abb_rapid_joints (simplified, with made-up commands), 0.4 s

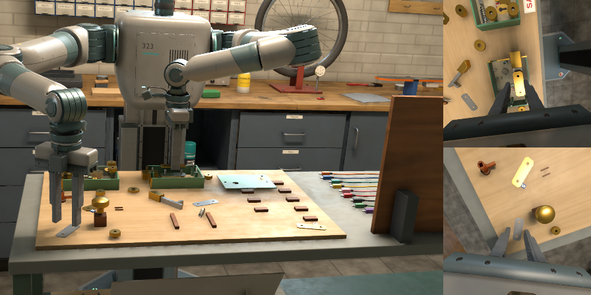R joints 87 35 -92 69 -91 85 -116, 741 -301 924, 0 0 -100, 50 87 0, 38. L joints 101 13 -106 125 -89 73 20, 414 -6 944, 1 0 -100, -100 0 -1, 37. Torso joints 716. Base. Camera 2021 -291 1481, -93 24 -28, 23 97 7
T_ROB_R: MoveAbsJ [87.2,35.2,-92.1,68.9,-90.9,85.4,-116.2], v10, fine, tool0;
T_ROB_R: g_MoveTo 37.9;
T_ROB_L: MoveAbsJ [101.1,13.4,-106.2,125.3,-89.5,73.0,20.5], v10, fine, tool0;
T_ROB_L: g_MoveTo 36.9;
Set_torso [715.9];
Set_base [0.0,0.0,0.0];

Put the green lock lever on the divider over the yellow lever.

T_ROB_L: MoveAbsJ [100.9,13.5,-106.4,125.6,-89.8,72.8,20.6], v10, fine, tool0;
T_ROB_L: g_MoveTo 27.0;
Set_base [0.1,-0.1,0.0];
